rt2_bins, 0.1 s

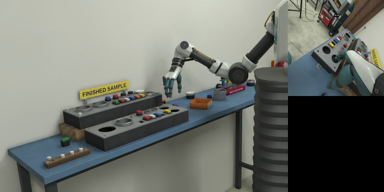R 534 -169 123, 0 0 -100, 39 92 0, 85, tips 15 -3 124, 23 97 125, 7 97 126, -10 40 66, -22 39 60. Base. Camera 249 1483 535, 25 -94 -24, -97 -25 -6

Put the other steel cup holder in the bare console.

0 117 113 127 128 128 135 28 128 128 128 128 128 128 128 128 128 128 128 128 128 128 128 128 128 128
